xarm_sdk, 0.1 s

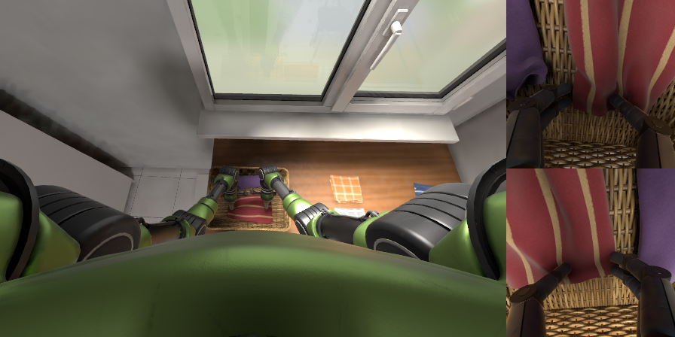R 313 -69 26, 1 0 -100, 100 -2 1, 56, tips 0 -37 146, 12 35 147, -12 36 147. L 306 111 26, 0 0 -100, -100 1 0, 56, tips 0 37 145, 12 -36 147, -12 -36 147. Base. Head 0 69. Camera 88 0 1071, 36 0 -93, 0 -100 0
right.set_servo_cartesian([313.3, -69.3, 25.9, 179.7, 0.0, 88.9])
right.set_gripper_position(377)
right.move_thumb(0.0, -37.2, 145.7)
right.move_index(11.5, 35.4, 146.7)
right.move_middle(-11.5, 36.3, 146.9)
left.set_servo_cartesian([306.5, 110.6, 26.0, 180.0, 0.1, -90.7])
left.set_gripper_position(379)
left.move_thumb(0.0, 37.1, 145.5)
left.move_index(11.5, -36.2, 146.8)
left.move_middle(-11.5, -36.2, 147.0)
base.move(0.0, 0.0, 0.0)
head.move(0.0, 68.7)

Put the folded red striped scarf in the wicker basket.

right.set_servo_cartesian([313.1, -69.4, 24.0, 179.9, -0.1, 88.9])
right.set_gripper_position(403)
right.move_thumb(0.0, -38.7, 145.3)
right.move_index(11.5, 35.1, 147.0)
right.move_middle(-11.5, 41.4, 146.9)
left.set_servo_cartesian([307.8, 110.7, 32.5, 182.4, 0.1, -90.7])
left.set_gripper_position(417)
left.move_thumb(0.0, 40.4, 145.5)
left.move_index(11.5, -38.4, 146.8)
left.move_middle(-11.5, -38.3, 147.0)
